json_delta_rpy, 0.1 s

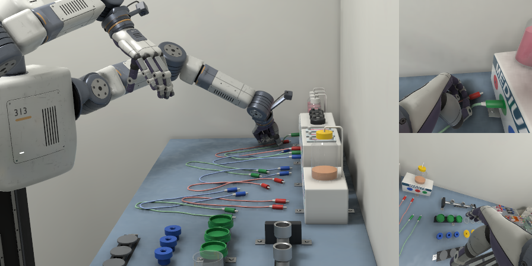R 445 76 345, 0 0 -100, 100 0 0, 96, tips 15 -12 123, 21 106 124, 4 106 125, -13 107 122, -28 104 102. L 269 870 -4, 26 34 -90, 80 -59 0, 0, tips 18 -37 106, 20 -52 107, 6 -43 68, -10 -40 61, -21 -40 55. Base. Camera 1456 -972 614, -62 74 -25, 78 63 -5

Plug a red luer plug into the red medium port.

{"left": {"position": {"x": -2.8, "y": -0.3, "z": 2.9}}}
